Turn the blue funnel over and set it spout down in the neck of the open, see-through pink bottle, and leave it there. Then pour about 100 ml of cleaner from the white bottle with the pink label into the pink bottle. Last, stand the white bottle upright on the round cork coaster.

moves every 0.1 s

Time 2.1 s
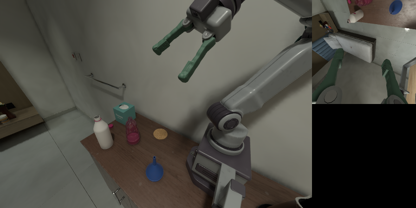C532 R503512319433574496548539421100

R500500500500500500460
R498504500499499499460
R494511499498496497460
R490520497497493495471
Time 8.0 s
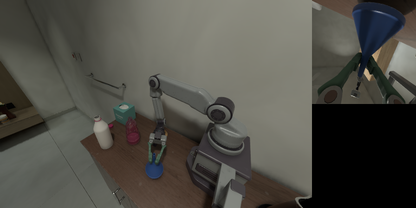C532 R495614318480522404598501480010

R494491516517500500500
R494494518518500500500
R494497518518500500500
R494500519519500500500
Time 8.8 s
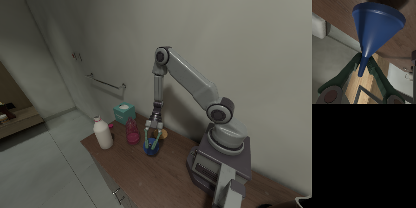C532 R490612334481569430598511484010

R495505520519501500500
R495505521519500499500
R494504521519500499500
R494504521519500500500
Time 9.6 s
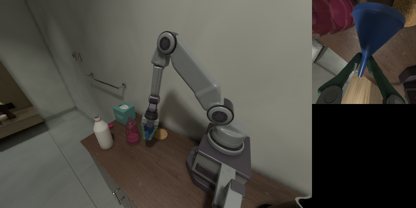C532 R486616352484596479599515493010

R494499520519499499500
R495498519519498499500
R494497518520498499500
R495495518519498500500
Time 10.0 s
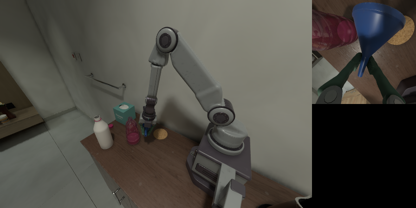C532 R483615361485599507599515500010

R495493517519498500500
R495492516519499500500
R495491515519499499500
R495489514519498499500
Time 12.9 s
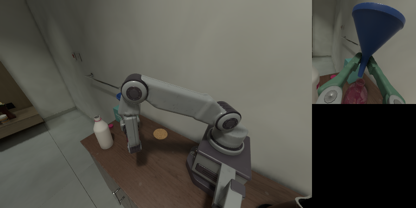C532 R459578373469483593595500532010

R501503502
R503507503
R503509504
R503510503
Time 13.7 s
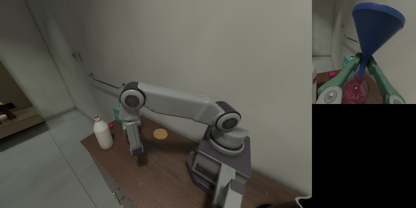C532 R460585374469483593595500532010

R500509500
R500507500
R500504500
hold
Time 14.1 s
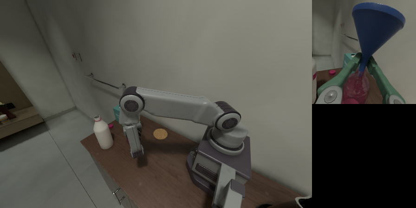C532 R460588374469483593595500532010

hold
R500500500500500500540
R500500500500500500540
R500500500500500500540
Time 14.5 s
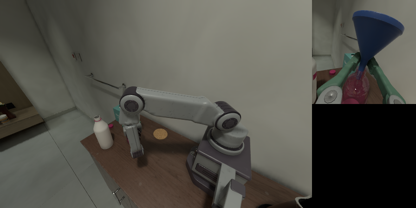C532 R460589374469483593595500532023

R500500500500500500540
R500500500500500500540
R500500500500500500540
R500500500500500500540
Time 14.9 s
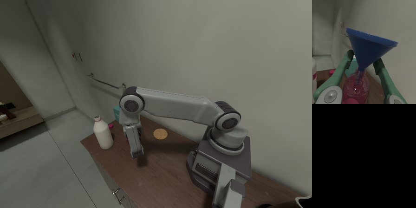C532 R460589374469483593595500532062

R500500500500500500538
hold
hold
R501500496
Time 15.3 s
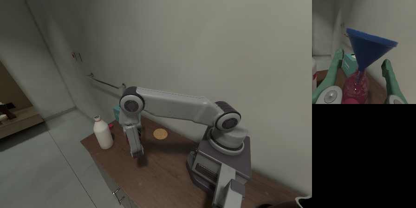C532 R460589374469483593595500532100

R504500488
R505501478
R503504468498498499500
R493509464495496497500
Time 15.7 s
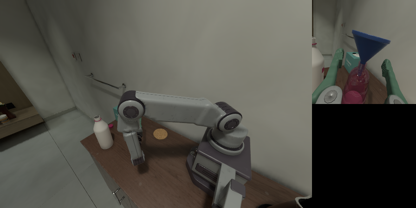C532 R462589365467484593594499533100

R479515465491494496500
R468520468488492495500
R463521471488491494500
R461521474488491493500
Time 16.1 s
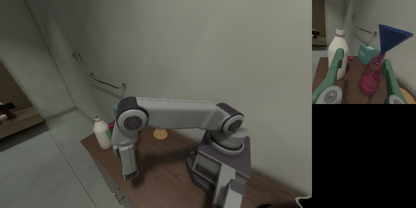C532 R450597351457501590590499543100

R460522477487491493500
R461521482488491494500
R465518490490492495500
R473514500493494497500
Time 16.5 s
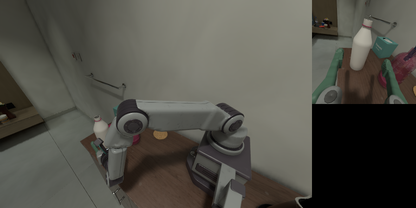C532 R434606344449520583585499553100

R483508507496497498500
R492505509
R496502506
R498501503500499500500
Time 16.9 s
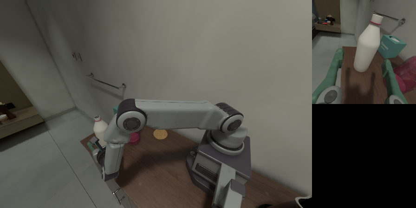C532 R429609346447524581584500555100

hold
hold
hold
R497501505
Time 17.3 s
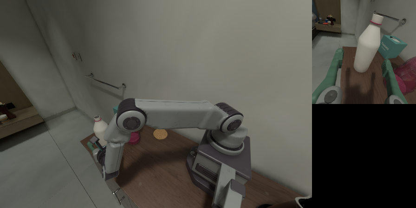C532 R428609347446524581583500555100

R494503512
R492505518
R489507523
R487508526
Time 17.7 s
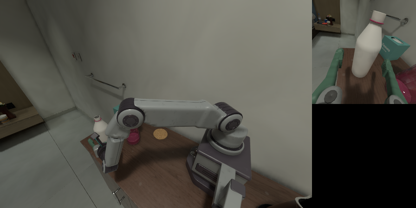C532 R425611354447524581583500555100

R487508526
R490507522
R492505517
R494504513
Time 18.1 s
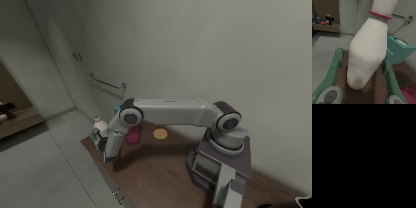C532 R420614364447524581583500555100

R495503510
R497502505
hold
hold
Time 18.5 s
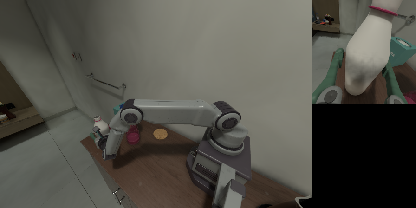C532 R419615366446524581583500555100

R500499500500500500460
R500499500500500500460
R500500500500500500460
R501501500500500500460
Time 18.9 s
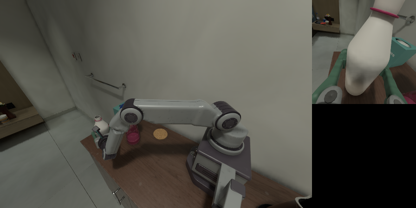C532 R419615366446524581583500555079

R501499500500500500490
R500492500500500500490
R500481500500500501490
R501469499498501505500
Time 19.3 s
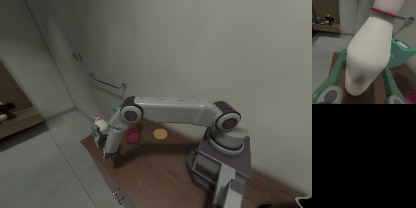C532 R419612366446524581583500555079

R504463498495502510500
R505465496493503513500
R506470495492504515500
R507473495491504516500
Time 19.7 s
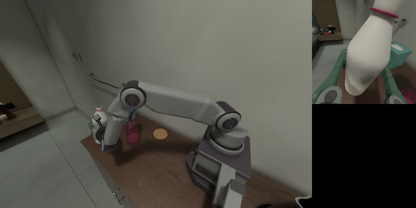C532 R421597365445523581584520551079

R508475495491503516500
R508477495492503516500
R509477496492504516500
R509478496491504516500
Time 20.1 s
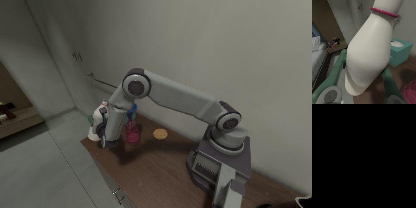C532 R424589363444520580579543544079

R509478496491503516500
R509480496491503517500
R509481496491503517500
R509484497491503516500
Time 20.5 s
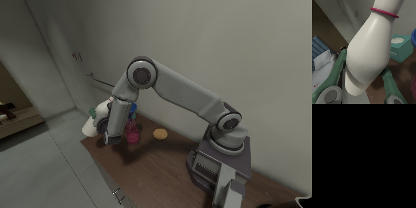C532 R429579361443516581565569532079

R509487499491503516500
R506491499492502516500
R502493499492501517500
R499494499492501516500
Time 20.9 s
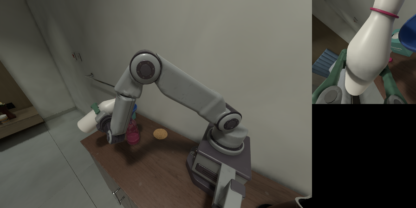C532 R431574360442512580546586521079

R497494499493501514500
R496494498494500513500
R497495499495500511500
R499495500497500508500
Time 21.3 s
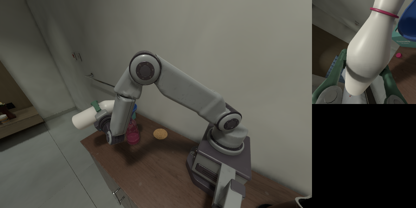C532 R430572360440508580529595512079

R499495500498500506500
hold
R500498500499500501500
R500499500
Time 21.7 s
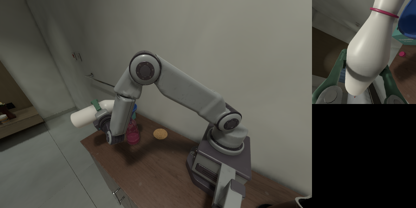C532 R430571360440506580524597511079

hold
hold
hold
hold
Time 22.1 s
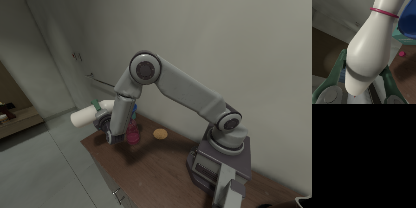C532 R430571360440506580524597510079

R499498501499500502500
R497497502498501504500
R497496502498501505500
R499496501498500505500
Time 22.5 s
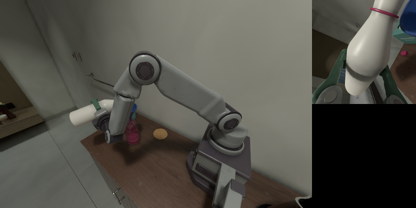C532 R429570360440505580520598509079

hold
hold
hold
hold
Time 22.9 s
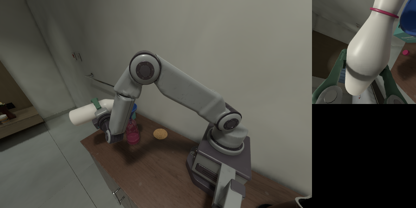C532 R429570360440505580518598508079

R500498500499500502500
R500497500498500504500
R500496500498500505500
R500496500498500505500
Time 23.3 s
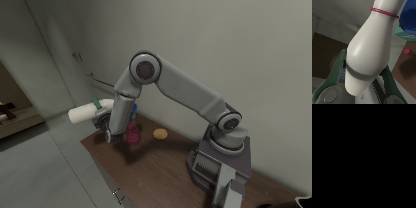C532 R429569360440503580513599506079

hold
hold
hold
hold
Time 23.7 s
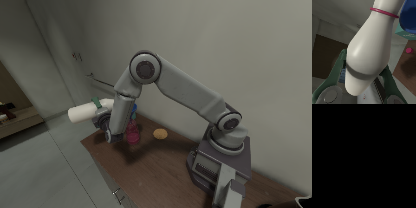C532 R429569360440503580511599505079

R500498500499500502500
R500496500498500504500
R500495500498500505500
R500496500498500505500
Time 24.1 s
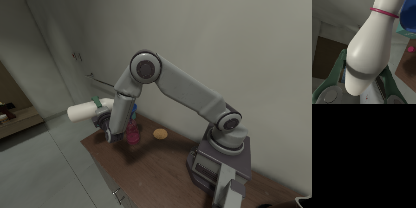C532 R429568360440502580507600503079

hold
hold
hold
hold
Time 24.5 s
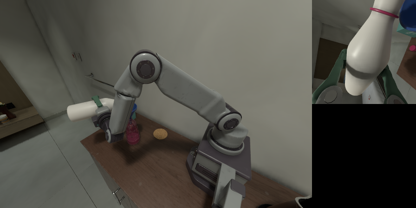C532 R429567360440501580504600502079

hold
hold
hold
hold
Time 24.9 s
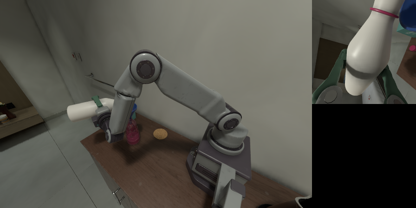C532 R429567360440501580504600502079

hold
hold
hold
hold
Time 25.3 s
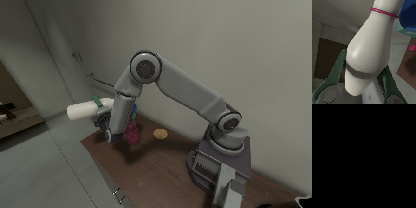C532 R429567360440501580504600502079

hold
hold
hold
hold
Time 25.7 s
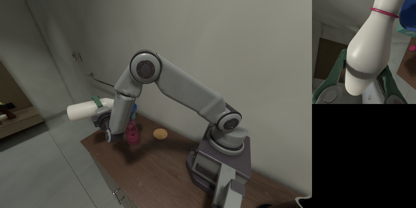C532 R429567360440501580504600502079

hold
hold
hold
hold
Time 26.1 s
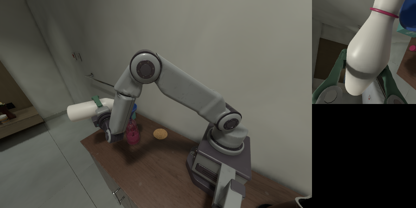C532 R429567360440501580504600502079

hold
hold
hold
hold
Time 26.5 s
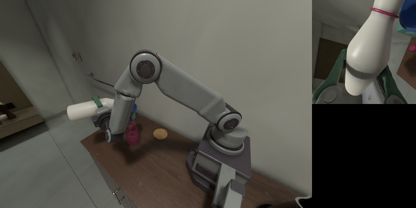C532 R429567360440501580504600502079

hold
hold
hold
hold
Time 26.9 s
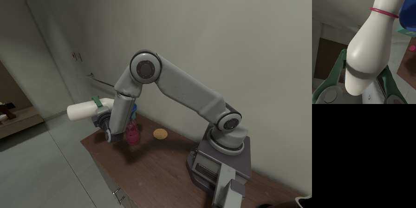C532 R429567360440501580504600502079

R500502500501500497500
R500504500503500493500
R500507500505500490500
R500509500506500487500
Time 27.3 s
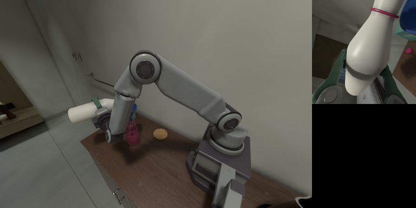C532 R429569360440503580514599507079

R502509500506500485500
R503509501507500484500
R504509502507500484500
R505505503507500485500
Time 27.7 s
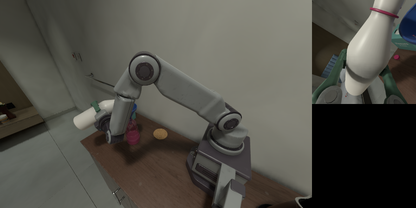C532 R430574361441510581538591517078

R507489507506501487500
R509472513505503490500
R514463520504505495500
R520460525503505499500
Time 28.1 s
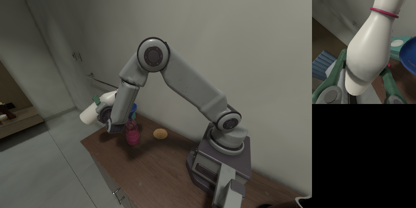C532 R434564366446512584553582522079

R527465529502505500500
R533473531502506500500
R537479532503506500500
R539483533503506499500
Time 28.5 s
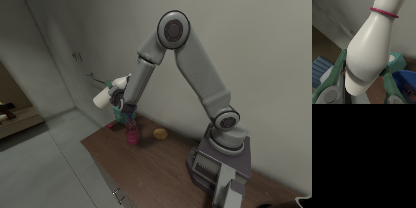C532 R448552379453510588556580521079

R541487532502507498500
R542491531502507497500
R544497530502507495500
R545503527502508493500
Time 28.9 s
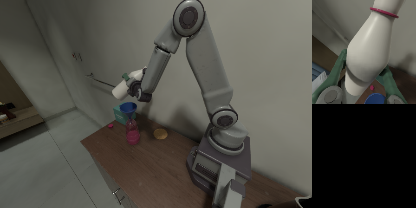C532 R464548391461510592561577518078

R544514521501509490500
R541525515500508487500
R535535508500508485500
R529541501499508484500
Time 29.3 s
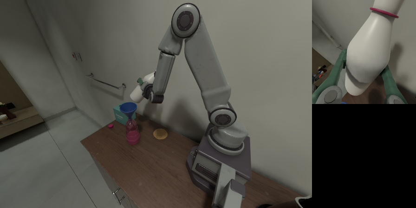C532 R485558400476515596577562510078

R524544496499507483500
R521544493499506483500
R519543490499505483500
R519542488498504482500
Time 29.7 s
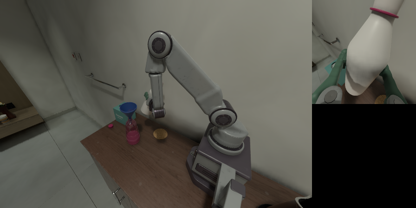C532 R495577397489520597592540502079

R519541487498503482500
R519541487498502482500
R518542487499502482500
R517542488499502483500
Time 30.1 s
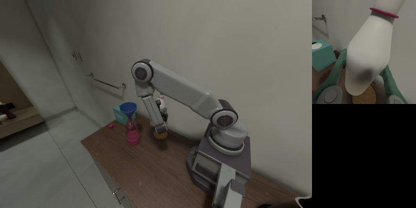C532 R503595391499523597599513498079

R512538491498501488500
R506532495498500493500
R502524498
R501517499
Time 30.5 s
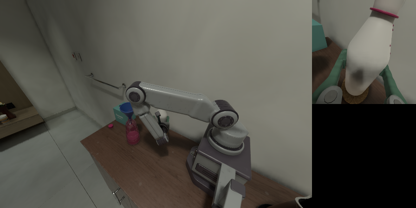C532 R506609389502524597600500498079

R500513500
R500510500
R500506500
hold
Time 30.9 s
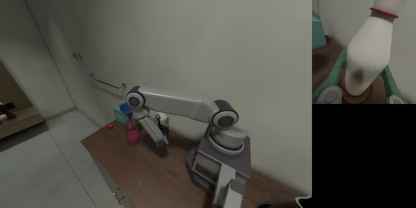C532 R506612389502523597600500498079

hold
R500506500500500500522
hold
R500504501500500500500
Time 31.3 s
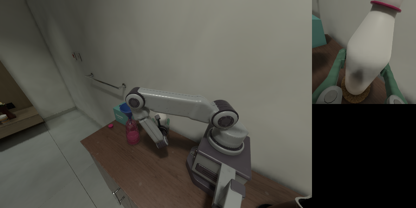C532 R506614389503523597600499498096

hold
R500499497
R500496490
R500493483
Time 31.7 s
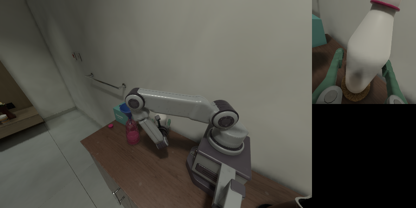C532 R506614388503524597600499498100

R500490477
R499487472
R499483469
R499482470
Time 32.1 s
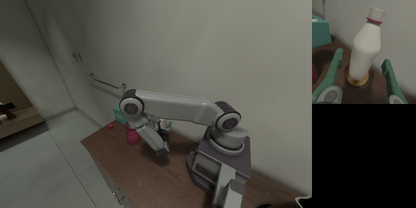C532 R506607375502523597600499498100

R500484474
R500487479
R500489485
R500493491
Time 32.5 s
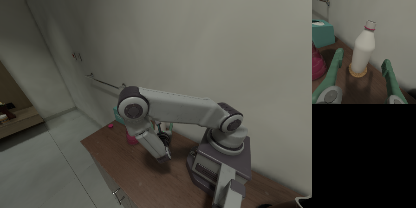C532 R506601366502523597600500498100

hold
hold
hold
hold
